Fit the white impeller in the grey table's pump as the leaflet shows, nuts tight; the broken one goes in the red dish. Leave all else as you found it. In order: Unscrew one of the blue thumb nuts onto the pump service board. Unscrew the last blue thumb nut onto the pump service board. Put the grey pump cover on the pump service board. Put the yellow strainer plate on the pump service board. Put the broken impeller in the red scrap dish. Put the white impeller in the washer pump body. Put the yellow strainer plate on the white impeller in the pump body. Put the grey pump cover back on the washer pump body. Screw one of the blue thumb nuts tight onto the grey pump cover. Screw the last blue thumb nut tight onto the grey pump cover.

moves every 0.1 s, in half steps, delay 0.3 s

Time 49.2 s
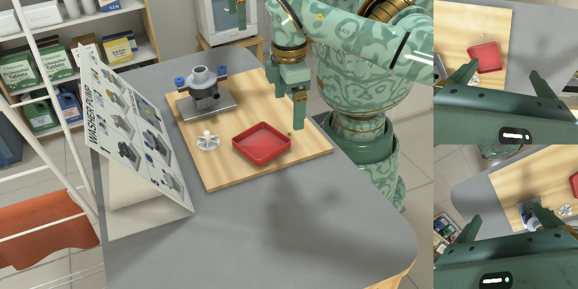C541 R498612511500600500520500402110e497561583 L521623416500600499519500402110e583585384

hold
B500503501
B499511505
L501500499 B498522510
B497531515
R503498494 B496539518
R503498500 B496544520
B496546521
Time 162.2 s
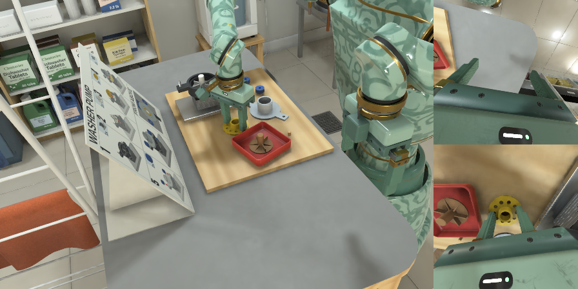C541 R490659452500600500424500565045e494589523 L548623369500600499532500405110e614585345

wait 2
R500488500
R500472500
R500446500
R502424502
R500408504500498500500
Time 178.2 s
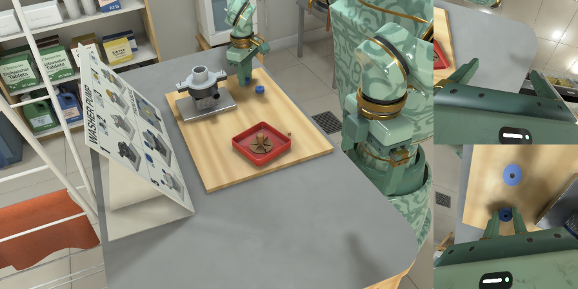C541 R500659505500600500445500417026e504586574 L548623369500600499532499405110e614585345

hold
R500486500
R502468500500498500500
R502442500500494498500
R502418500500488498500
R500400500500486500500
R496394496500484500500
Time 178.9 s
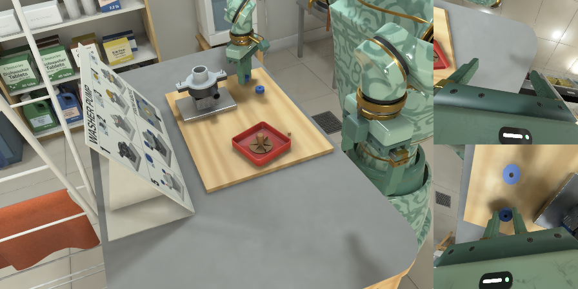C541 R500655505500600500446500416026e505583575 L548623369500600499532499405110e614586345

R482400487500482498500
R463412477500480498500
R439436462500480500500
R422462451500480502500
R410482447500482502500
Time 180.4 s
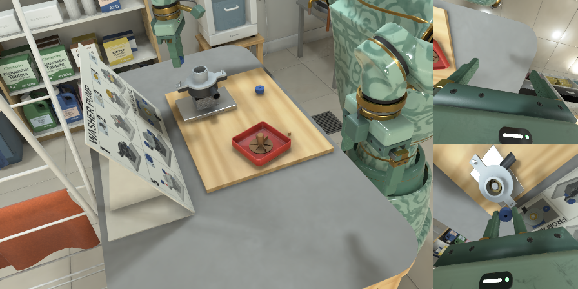C541 R453624476501600500489500401026e498572531 L548623369500600499532499405110e614585345

hold
hold
hold
hold
R508504500
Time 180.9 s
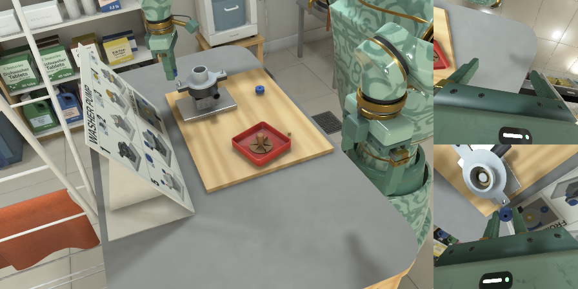C541 R450630474500600500492500400026e497575530 L548623369500600499532500405110e614585345

R516508501
R518510501
R516510501
R510510502
R504510502
R502510500
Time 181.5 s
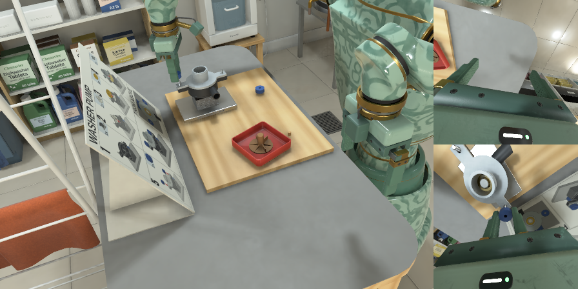C541 R454632474500600500492500400026e497575533 L548623369500600499532500405110e614585345

R502508500
R502504500500498500500
hold
hold
R500506502
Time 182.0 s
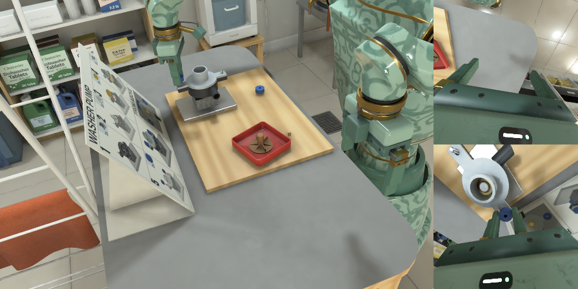C541 R454634474500600500493500400026e496576534 L548623369500600499532500405110e614585345

R500510502500506500500
R500508500500530500500
R500504500500560500500
R500504500500586500500
R500504500500602500500
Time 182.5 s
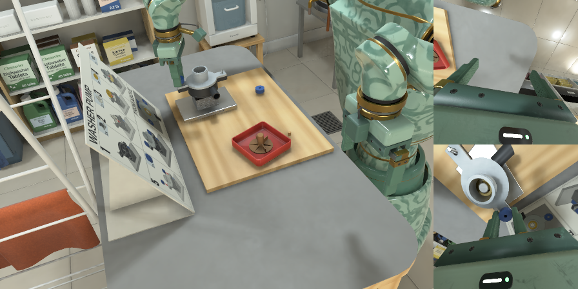C541 R454635474500600500484500401026e496577534 L548623369500600499532500405110e614585345

R500504500500608500500
R500504500500610500500
R500504500500610500500
R500504500502610500500
R500504500502612500500
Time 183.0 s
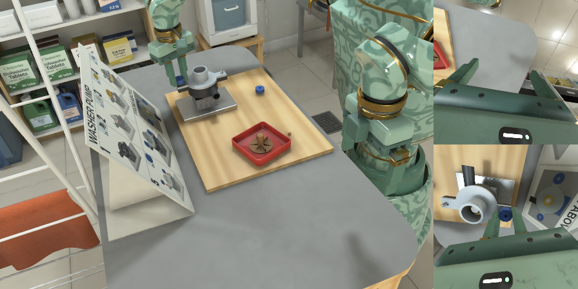C541 R454635475500600500412500452026e496578534 L548623370500600499531499405110e614585345

R498504500500612498500
R498504500500610498500
R498504500502610500500
R498504500502610500500e500502498
R498504500500610500500
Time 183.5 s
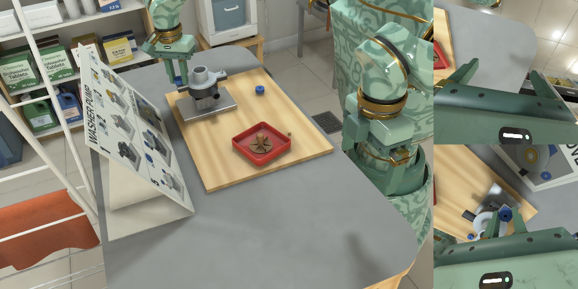C541 R455635475500600500413500549026e495579535 L548623370500600499532500405110e614585345

R498504500500610500500
R498504500502612500500
R498504500502612500500
R498504500500610500500
R498504500500610500500
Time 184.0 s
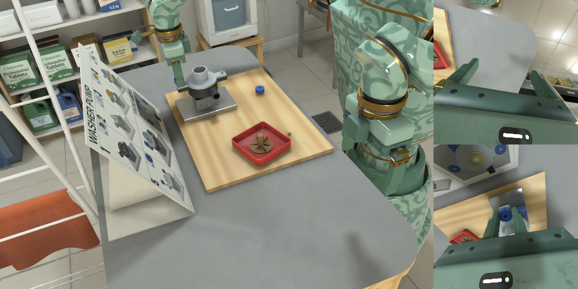C541 R455635474500600500496500600026e495580535 L548623369500600499532499405110e615585345

R498504502502610498500
R498504502502610498500
R498504502502612500500
R498504502502612500500
R498504502502610498500
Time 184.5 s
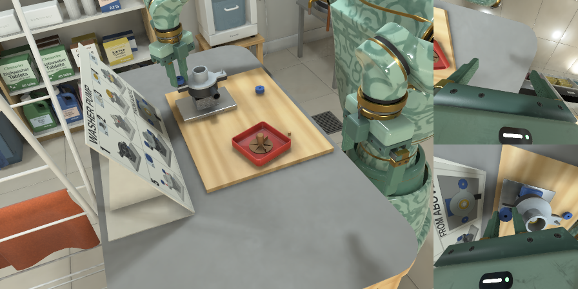C541 R455635474500600500583500556026e494582535 L548623369500600499532500405110e615585345

R500504502500610498500
R500504502500608498500
R500504502502596498500
R500504502500578498500
R500504502500546498500
